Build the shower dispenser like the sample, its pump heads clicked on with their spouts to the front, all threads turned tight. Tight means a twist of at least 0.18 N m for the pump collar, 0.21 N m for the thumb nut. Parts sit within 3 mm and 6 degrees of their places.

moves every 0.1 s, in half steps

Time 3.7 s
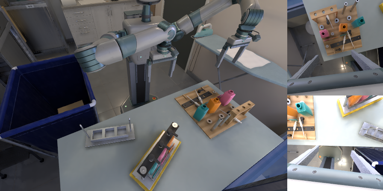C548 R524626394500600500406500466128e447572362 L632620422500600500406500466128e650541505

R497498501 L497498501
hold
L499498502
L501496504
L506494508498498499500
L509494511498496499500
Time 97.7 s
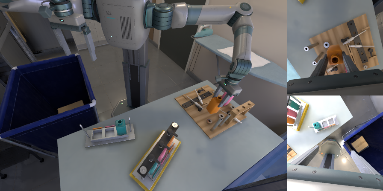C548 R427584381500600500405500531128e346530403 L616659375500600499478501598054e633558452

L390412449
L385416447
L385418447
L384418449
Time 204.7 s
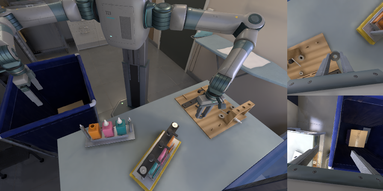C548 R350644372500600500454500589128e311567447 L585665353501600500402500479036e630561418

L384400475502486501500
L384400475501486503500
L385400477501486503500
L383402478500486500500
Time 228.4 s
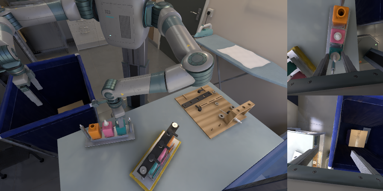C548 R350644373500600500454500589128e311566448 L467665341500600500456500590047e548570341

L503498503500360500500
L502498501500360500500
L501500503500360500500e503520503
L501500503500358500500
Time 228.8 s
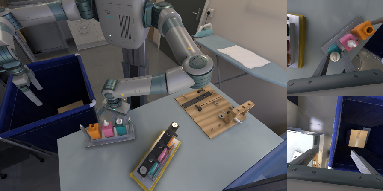C548 R350644373500600500454500589128e311566448 L467665341500600500403500526047e549573342

L502498501500358500500
L502498501500364500500
L502498501498386499500
L502498501498416499486
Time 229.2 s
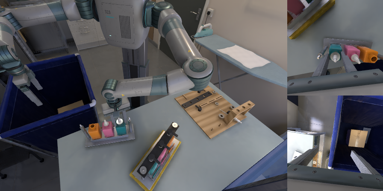C548 R350644373500600500454500589128e311566448 L467665341500600500411501454047e550577343

L501500503499466502500e500500500
L501498503499514502500
L501498503499564502500
L501500503500600500500
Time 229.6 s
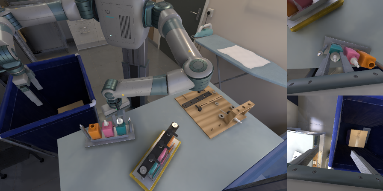C548 R350644373500600500454500589128e311566448 L467665341500600500414500450037e550576343

L501500503500624500496
L501500503500634500500e491480495
L501500503500636500500
L501500503500638500500
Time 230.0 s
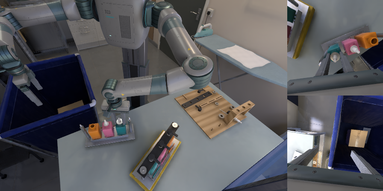C548 R350644373500600500454500589128e311566448 L467665341500600500400500507037e549573342

L501500503500638500500
L503500503502638501500e493480496
L503500503502638501500
L503500503503638499500
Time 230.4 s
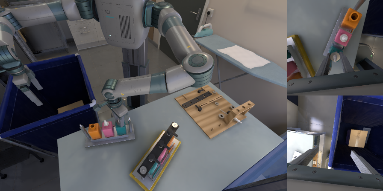C548 R350644373500600500454500589128e311566448 L467665341500600499439500579037e548570341

L503500503501638498500e487482496
L501500503500638500500
L503500503500638500500
L503498503502638501500e489478496
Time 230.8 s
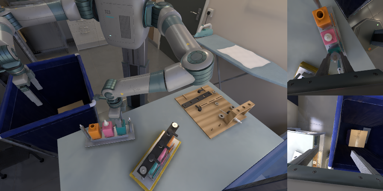C548 R350644373500600500454500589128e311566448 L467665341500600499510501600037e547567341

L503498503503638499500
L501498503501636498500
L501498503501630498500
L501498503500622500500
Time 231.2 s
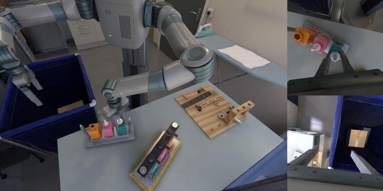C548 R350644373500600500454500589128e311566448 L467665341500600499574500567036e546564340

L503498503502606501500e494486498
L503498503500590500500
L503498503500574500500
L503498503501558498500
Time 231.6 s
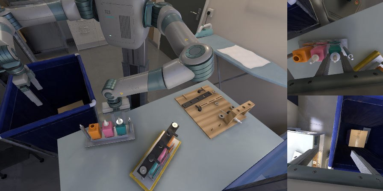C548 R350644373500600500454500589128e311566448 L467665342500600500598500522037e545562340

L504498501500538500500
hold
hold
hold
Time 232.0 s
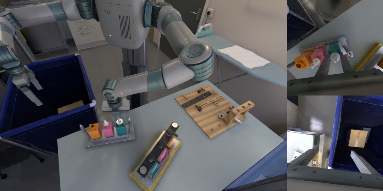C548 R350644373500600500454500589128e311566448 L467665342500600500600500506036e545562340

hold
hold
L502498501500502500512
hold
hold
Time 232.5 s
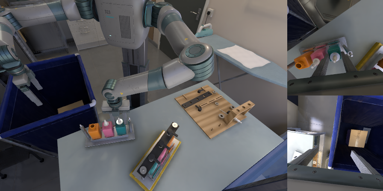C548 R350644373500600500454500589128e311566448 L467665341500600500600500505048e545562340

hold
hold
hold
L501472503
L506442502
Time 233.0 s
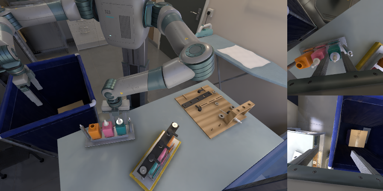C548 R350644373500600500454500589128e311566448 L467665341500600500600500505048e545561340

L516408503500494500500
L535392503500484500500e541434511
L572404505502466501500e581442522
L609428506504450501500e617460536
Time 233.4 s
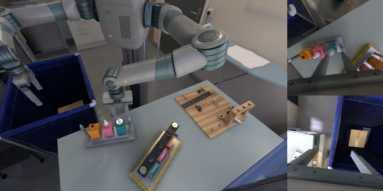C548 R350644373500600500454500589128e311566448 L473648342500600500599500516048e552552342

L636452509506438502500e637476549
L649464509506432502500
L652468510506430502500
L652468512506428502500
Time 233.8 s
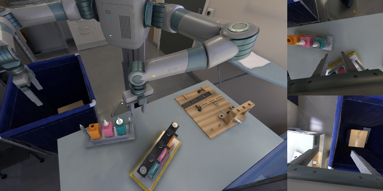C548 R350644373500600500454500589128e311566448 L496642342498600502587501550048e575549351

L651470514506428502500
L649470515506428502500e636504604
L648472517504428501500e635508616
L649474520503428503500e625514625
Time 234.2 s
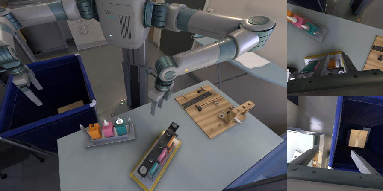C548 R350644373500600500454500589128e311566448 L517638344495600503564501577048e599549368

L651482522503428503500
L650492524503428503500
L651504528503428503500
L648514530501428504500
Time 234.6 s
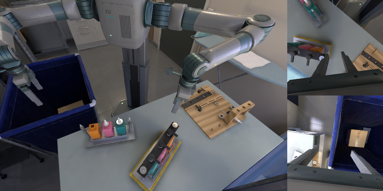C548 R350644373500600500454500589128e311566448 L541636347491600502529500596048e618555390

L648522532501428504500
L644528535499428504500
L644532537499428504500e546550650
L643534539499430504500e535552648
